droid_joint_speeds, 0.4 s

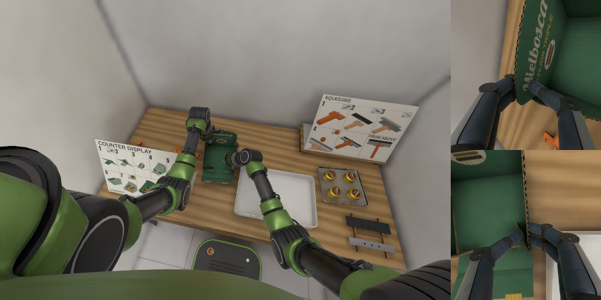R joints -27 12 76 36 -59 93, 560 68 56, 35 4 -93, 10 -99 0, 11, tips 0 -15 144, 12 13 146, -12 13 144. L joints 1 22 75 7 -100 6, 681 212 123, 60 -4 -80, -79 -15 -59, 0, tips 0 12 143, 12 -5 145, -12 -5 145. Torso joints 751. Base. Head 12 58. Camera 101 15 922, 52 11 -85, 21 -98 0

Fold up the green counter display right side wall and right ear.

[0.03, 0.13, -0.04, -0.02, -0.09, 0.03, 0.79, 0.000, -0.020, 0.001, 0.000, 0.023, 0.000, 0.000, 0.022, 0.004, 0.00, -0.04, 0.07, 0.00, -0.02, 0.00, 1.00, 0.000, 0.000, 0.000, 0.000, 0.000, 0.000, 0.000, 0.000, 0.000, 0.000, 0.000, 0.000, 0.000, 0.00, 0.00]
